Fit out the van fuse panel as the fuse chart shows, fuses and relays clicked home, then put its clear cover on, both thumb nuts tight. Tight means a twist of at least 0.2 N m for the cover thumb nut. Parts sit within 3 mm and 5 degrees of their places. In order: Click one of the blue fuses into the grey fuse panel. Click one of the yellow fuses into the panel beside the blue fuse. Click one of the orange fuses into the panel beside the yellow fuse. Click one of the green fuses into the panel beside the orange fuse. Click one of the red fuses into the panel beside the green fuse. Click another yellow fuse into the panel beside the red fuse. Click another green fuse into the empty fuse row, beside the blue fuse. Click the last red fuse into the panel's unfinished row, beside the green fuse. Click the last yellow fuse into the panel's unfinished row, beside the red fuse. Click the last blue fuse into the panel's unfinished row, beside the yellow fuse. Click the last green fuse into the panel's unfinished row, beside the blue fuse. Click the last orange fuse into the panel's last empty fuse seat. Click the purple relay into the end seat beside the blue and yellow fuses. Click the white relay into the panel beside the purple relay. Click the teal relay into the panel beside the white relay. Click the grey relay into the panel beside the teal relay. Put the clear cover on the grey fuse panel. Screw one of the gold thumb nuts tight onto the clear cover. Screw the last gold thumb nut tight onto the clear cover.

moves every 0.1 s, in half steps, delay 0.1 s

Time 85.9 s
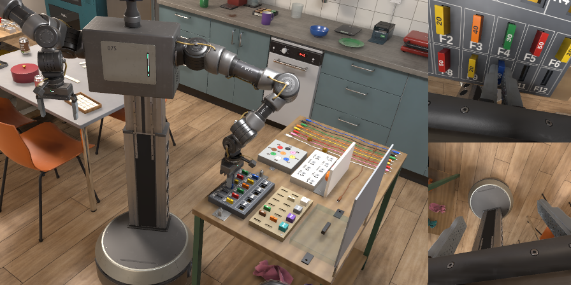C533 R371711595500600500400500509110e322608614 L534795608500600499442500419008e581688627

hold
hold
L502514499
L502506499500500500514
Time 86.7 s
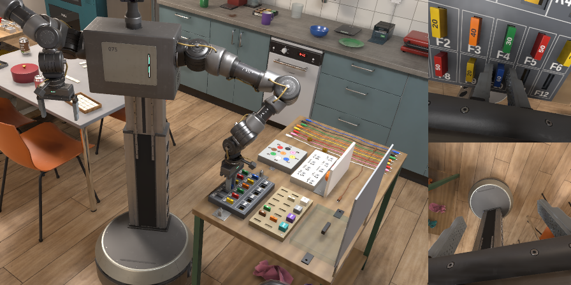C533 R372711594500600500400500509110e322608614 L534796608500600500442500419022e581688626

L500472500
L509452491
L535454468
L561468448
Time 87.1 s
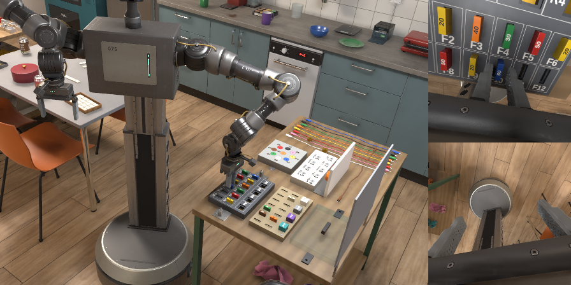C533 R372711594500600500400500509110e322608614 L535789607500600499442500419022e582684629

L579484431
L584494424
L585500421
L586500423
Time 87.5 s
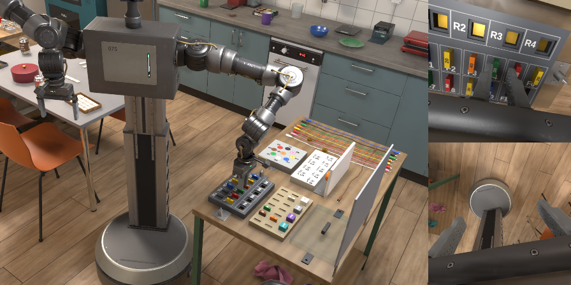C533 R372711594500600500400500509110e322608614 L550787594500600500442500419022e583681631

L584500424500500500500e492496477
L580504429
L564516441
L543528462
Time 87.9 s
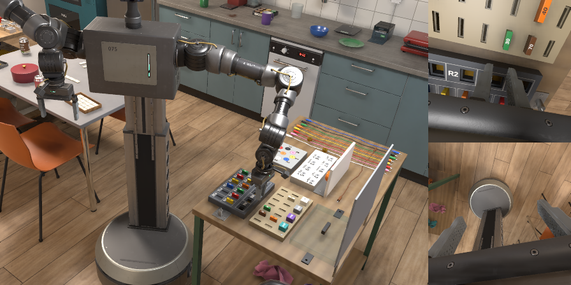C533 R372711594500600500400500509110e322608614 L566787580499600500442500419022e581681626

L522524482
hold
hold
hold
